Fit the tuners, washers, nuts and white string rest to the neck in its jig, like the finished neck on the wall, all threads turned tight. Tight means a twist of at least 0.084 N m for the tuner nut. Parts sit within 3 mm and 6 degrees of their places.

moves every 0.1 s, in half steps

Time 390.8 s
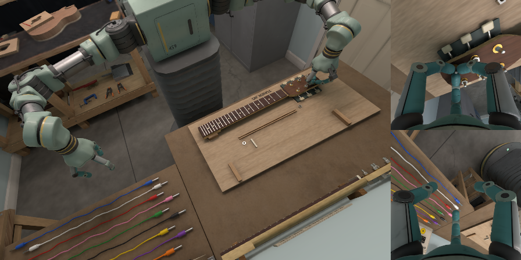C557 R389644312500600500571500570080t500452647i542524647m458524647e344593366 L611672404495600500406495467008t500511632i510495632m489494632e603604474

L498502504492648502500
L498502504492640502500
L498502504494600500500
L498500504498554500500
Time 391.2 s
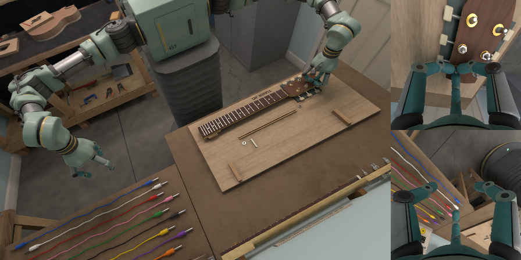C557 R389644312500600500571500570080t500452647i542524647m458524647e344593366 L611672404494600500408495539008t500511632i510495632m489494632e604603474

hold
hold
hold
L500498502t500495497i494504496m506504496
L500496502500490500500t500498499i498501499m502501499
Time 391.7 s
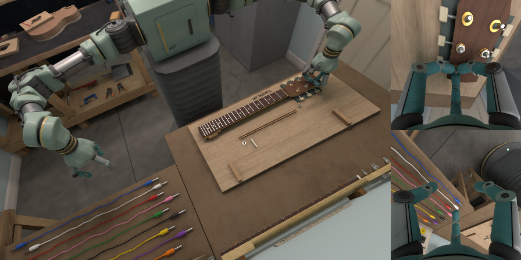C557 R389644312500600500571500570080t500452647i542524647m458524647e344593366 L611672404494600500410495543008t500511632i510495632m489494632e604603474

L500492502502450500500t500501500i501500500m499500500
L500488504504404500500t500502500i502499500m498499500
L500488502508368500500
L498492502508356500500m499500500
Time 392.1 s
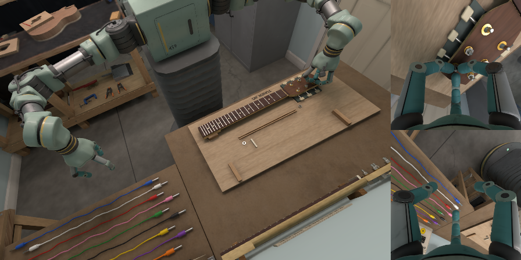C557 R389644312500600500571500570080t500452647i542524647m458524647e344593366 L611671405494600500401494489011t500513632i512494632m487493632e604603474

L498496502508352500500t500501500i501499500
L498498502508352500500t500501500
L500498502508352500500
L500498502508352500500
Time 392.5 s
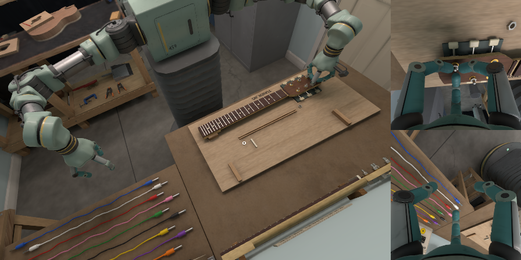C557 R389644312500600500571500570080t500452647i542524647m458524647e344593366 L611670405494600500444496417012t500514632i512493632m487493632e603605474

L500498502510352501500
L500498502510352501500
L498498502510352501500
L498498502508352498500
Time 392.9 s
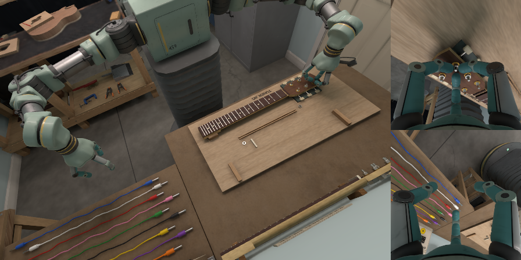C557 R389644312500600500571500570080t500452647i542524647m458524647e344593366 L611671405494600500528502404013t500514632i512493632m487493632e603606474

L498498502508352498500
L498498502508352498500
L500498502510352501500e500504492
L500498502510354501500
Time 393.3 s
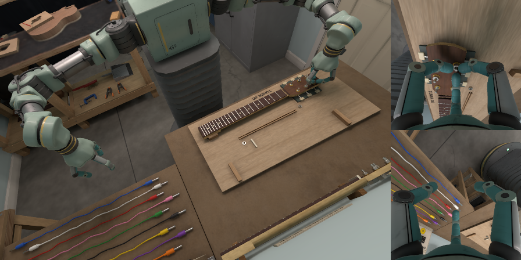C557 R389644312500600500571500570080t500452647i542524647m458524647e344593366 L610671405494600500591505460013t500514632i512493632m487493632e603608475

L500496502508352500500
L500498502508352500500
L498498502508352500500
L498498502510352501500
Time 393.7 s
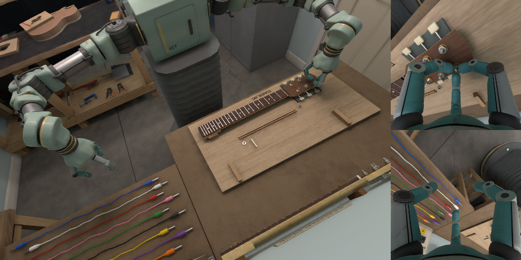C557 R389644312500600500571500570080t500452647i542524647m458524647e344593366 L611671405494600500590506544013t500514632i512493632m487493632e603609475

L500498502510352501500
L500498502510352501500
L500500502508352498500
L498502502508360498500
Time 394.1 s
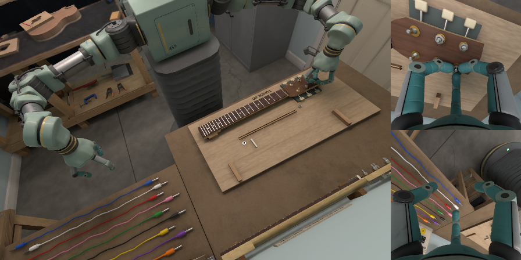C557 R389644312500600500571500570080t500452647i542524647m458524647e344593366 L611671405494600500524501597013t500514632i512493632m487493632e602612474

L498506502506400500500
L498508502t500496500i497502500m503501500
L500506502500484500500t500495500i496502500m504502500
Li496502500
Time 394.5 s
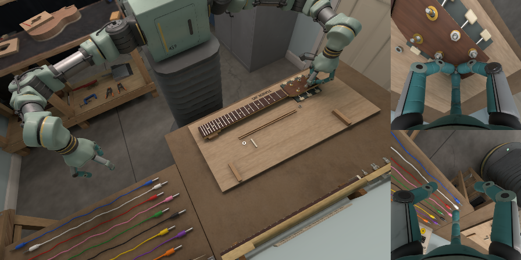C557 R389644312500600500571500570080t500452647i542524647m458524647e344593366 L611672405494600500491499600008t500512633i510494633m489493633e602614474

Lt500501500i496502500m499500500
Lt500498498i497502498m503502498
Lt500497497i496502496m505503496
L500502502500508500500
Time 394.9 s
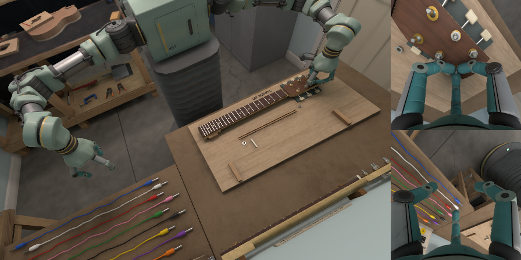C557 R389644312500600500571500570080t500452647i542524647m458524647e344593366 L610672404494600500491500600008t500512632i509495632m489494632e602614474

L500502502498548500500i497502497
L500500502494596500500
L500500502492632502500t500497499
L500500502490646501500
